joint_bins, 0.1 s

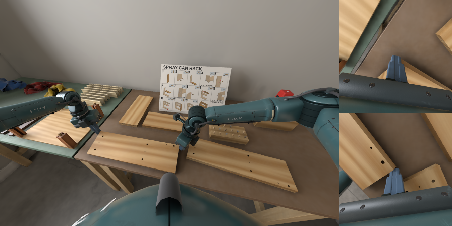R joints 87 31 -108 109 -99 62 -153, 401 -57 38, 4 18 -98, 80 -59 -8, 0. L joints 80 60 -96 78 -81 74 -151, 493 377 38, -4 -18 -98, 24 -96 17, 0. Torso joints 359. Base. Head 0 42. Camera 113 0 514, 74 0 -67, 0 -100 0

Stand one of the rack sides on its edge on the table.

131 127 131 130 131 131 130 1 131 131 130 130 129 132 128 0 128 128 128 128 128 128
